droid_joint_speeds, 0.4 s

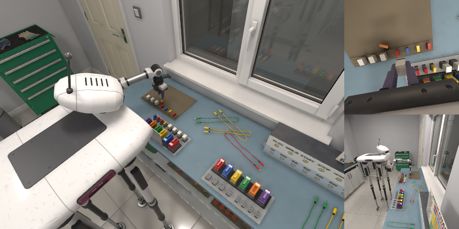R joints -85 101 86 106 80 91 -20, 656 256 162, 1 1 -100, -2 -100 -1, 21. Torso joints 593. Base. Camera 6 -587 1127, 43 51 -75, 67 -73 -10

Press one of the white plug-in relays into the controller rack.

[0.24, 0.09, -0.06, 0.56, -0.10, -0.10, -0.79, 1.00, -0.001, 0.000, 0.000, 0.000]
